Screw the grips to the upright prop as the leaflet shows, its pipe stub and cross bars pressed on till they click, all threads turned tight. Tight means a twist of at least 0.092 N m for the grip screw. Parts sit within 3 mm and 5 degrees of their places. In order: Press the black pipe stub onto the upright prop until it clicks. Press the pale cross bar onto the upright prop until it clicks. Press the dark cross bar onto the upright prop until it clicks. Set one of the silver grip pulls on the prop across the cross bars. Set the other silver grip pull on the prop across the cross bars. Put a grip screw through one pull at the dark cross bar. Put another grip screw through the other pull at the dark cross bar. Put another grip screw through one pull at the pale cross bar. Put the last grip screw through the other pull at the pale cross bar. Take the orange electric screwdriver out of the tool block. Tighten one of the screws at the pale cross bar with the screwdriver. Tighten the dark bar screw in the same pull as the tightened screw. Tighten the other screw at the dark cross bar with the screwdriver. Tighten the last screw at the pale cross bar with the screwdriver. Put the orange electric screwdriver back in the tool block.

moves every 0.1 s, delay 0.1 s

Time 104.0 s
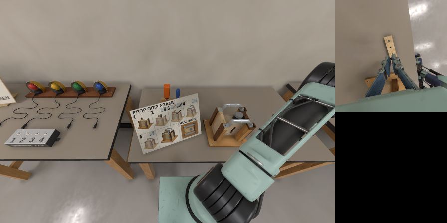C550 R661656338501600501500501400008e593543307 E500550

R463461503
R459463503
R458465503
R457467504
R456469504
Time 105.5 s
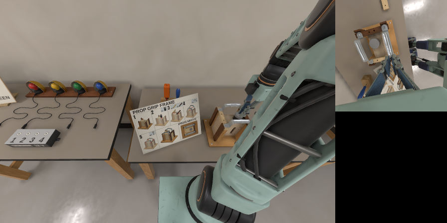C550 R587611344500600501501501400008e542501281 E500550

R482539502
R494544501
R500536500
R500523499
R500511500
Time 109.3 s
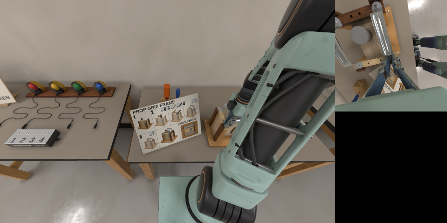C550 R581636345500600500500500400008e544505292 E500550

hold
hold
hold
hold
hold
R501487500
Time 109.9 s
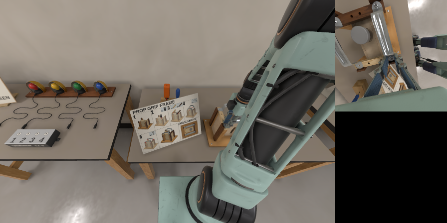C550 R581636345500600500500500400022e544505293 E500550

R501473500
R503460499
R509456499
R525463498
R541477497499500501500
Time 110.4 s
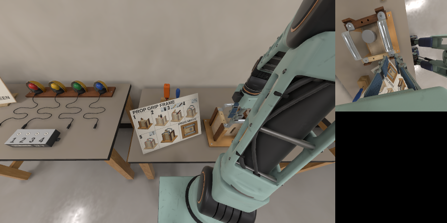C550 R584618345501600501500501400022e541501283 E500550

R550494497
R552505496
R553512495
R552515496
R551518497
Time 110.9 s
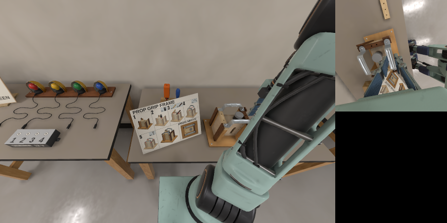C550 R608617343499600500500500400022e550506291 E500550

R550520496
R548522496
R548524496
R547526497
R546527497
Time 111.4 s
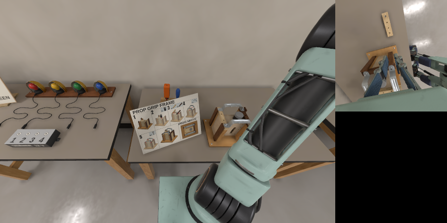C550 R635628340499600500500500400022e568517301 E500550

R545529497
R544530497
R543533498
R540535498
R536539498
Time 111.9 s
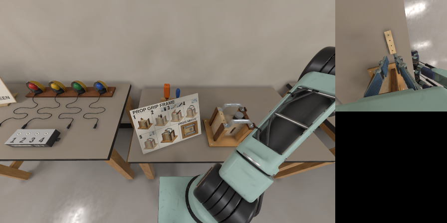C550 R659644338499600500500500400022e587536306 E500550

R532542498
R524544499
R517544500
R508533501
R502521501
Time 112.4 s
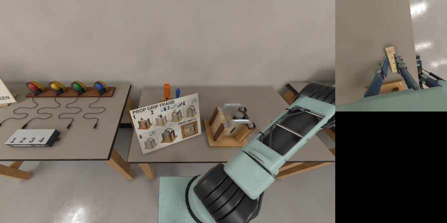C550 R674667337498600500500500400022e601559307 E500550

R500510501
R500503501500500499500
R500500501
hold
hold
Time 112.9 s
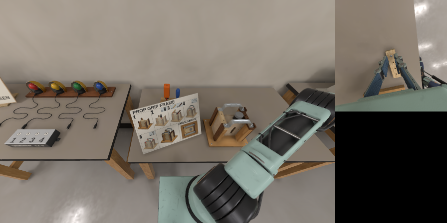C550 R675673337500600500500500400022e602562308 E500550

hold
R499507500
R499515500
R500518500
R500514500
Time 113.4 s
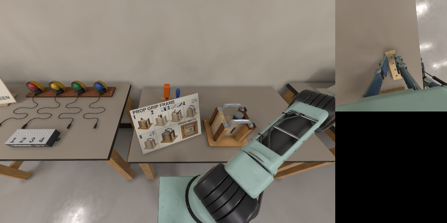C550 R675677337500600500500500400022e603564308 E500550

R500507500
hold
hold
R500500500500500500478
hold
hold
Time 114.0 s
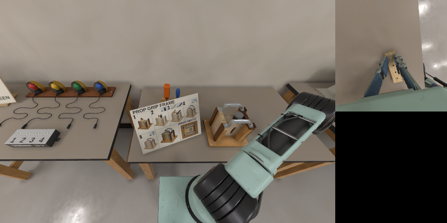C550 R675680337500600500500500400017e603567308 E500550

hold
hold
hold
hold
hold
R500487500
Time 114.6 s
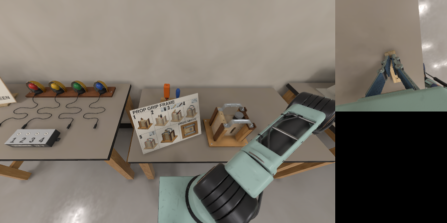C550 R675680337500600500500500400008e603567308 E500550

R499472500
R495458502
R489452504
R479451508
R471456511
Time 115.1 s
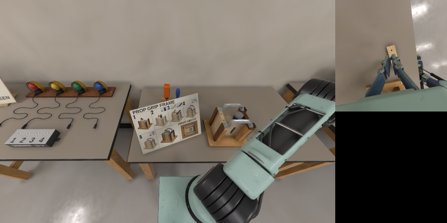C550 R671661338500600500500500400008e599554308 E500550

R466460514
R463462515
R461466515
R459468516
R458470517
